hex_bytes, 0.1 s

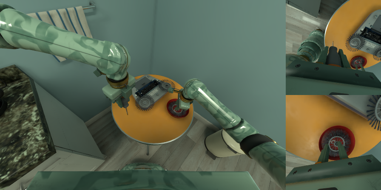R 217 521 318, -6 98 17, 20 -15 97, 27. L -84 349 234, -2 100 1, 64 1 77, 32. Base. Head 0 52. Camera 1334, 0 79 61, 100 0 0

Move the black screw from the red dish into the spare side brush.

7BF83A83B8847AA841C05800800800800800800FFF800800800800800
